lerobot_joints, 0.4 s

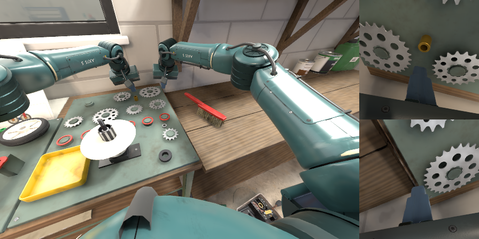R joints 102 9 -108 45 -80 63 -141, 703 -80 47, 43 12 -89, 0 99 13, 0. L joints 103 7 -111 44 -77 62 -142, 703 72 48, 43 -11 -89, 0 99 -12, 0. Torso joints 234. Base. Head -14 42. Camera 111 -20 338, 72 -18 -67, -24 -97 0
{"right_j1.pos": 102.3, "right_j2.pos": 8.7, "right_j3.pos": -107.7, "right_j4.pos": 45.0, "right_j5.pos": -79.8, "right_j6.pos": 62.6, "right_j7.pos": -141.4, "right_grip.pos": 0, "left_j1.pos": 103.4, "left_j2.pos": 6.7, "left_j3.pos": -111.0, "left_j4.pos": 43.5, "left_j5.pos": -76.6, "left_j6.pos": 61.9, "left_j7.pos": -141.7, "left_grip.pos": 0, "t1.pos": 233.6, "forward.pos": 0.0, "left.pos": 0.0, "turn_left.pos": 0.0, "pan.pos": -14.1, "tilt.pos": 42.1}

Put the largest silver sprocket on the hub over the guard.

{"right_j1.pos": 99.4, "right_j2.pos": 7.0, "right_j3.pos": -108.9, "right_j4.pos": 43.0, "right_j5.pos": -82.1, "right_j6.pos": 58.5, "right_j7.pos": -140.2, "right_grip.pos": 0, "left_j1.pos": 99.8, "left_j2.pos": 3.8, "left_j3.pos": -111.3, "left_j4.pos": 39.3, "left_j5.pos": -78.1, "left_j6.pos": 58.3, "left_j7.pos": -142.6, "left_grip.pos": 0, "t1.pos": 233.7, "forward.pos": -0.1, "left.pos": 0.1, "turn_left.pos": 0.0, "pan.pos": -14.1, "tilt.pos": 42.1}
